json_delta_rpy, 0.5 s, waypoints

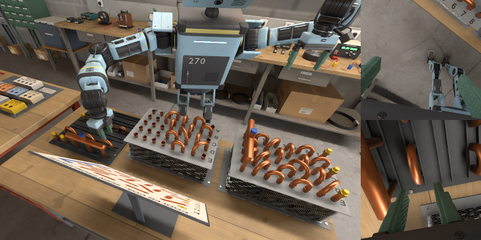R 475 -506 104, 0 1 -100, -93 37 0, 36. L 409 331 440, 0 0 -100, 0 -100 0, 110. Base. Camera 1027 -200 705, -74 6 -67, 4 100 5

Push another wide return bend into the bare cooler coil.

{"right": {"position": {"x": -0.5, "y": -15.4, "z": -59.8}, "rotation": {"roll": -0.5, "pitch": -0.1, "yaw": -0.1}}, "left": {"position": {"x": 0.2, "y": 0.2, "z": -0.1}}, "base": {"forward": -0.1, "left": -0.1, "turn_left": 0.0}}
